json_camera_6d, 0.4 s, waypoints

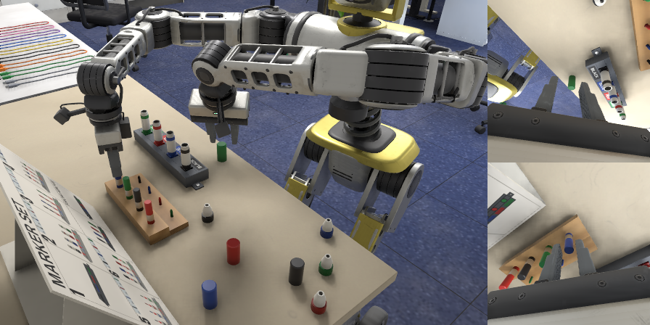R -283 10 893, -1 82 57, -31 -55 78, 23. L -42 -55 857, 3 54 84, -99 -7 9, 35. Base. Camera 601, 1 -82 -57
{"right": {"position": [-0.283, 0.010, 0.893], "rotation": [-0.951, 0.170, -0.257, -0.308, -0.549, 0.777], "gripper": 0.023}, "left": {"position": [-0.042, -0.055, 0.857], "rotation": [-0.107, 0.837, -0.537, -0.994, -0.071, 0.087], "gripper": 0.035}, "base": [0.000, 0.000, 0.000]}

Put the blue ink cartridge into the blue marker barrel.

{"right": {"position": [-0.283, 0.000, 0.885], "rotation": [-0.951, 0.171, -0.256, -0.308, -0.547, 0.778], "gripper": 0.007}, "left": {"position": [-0.042, -0.055, 0.857], "rotation": [-0.107, 0.837, -0.537, -0.994, -0.071, 0.087], "gripper": 0.036}, "base": [0.000, 0.000, 0.000]}
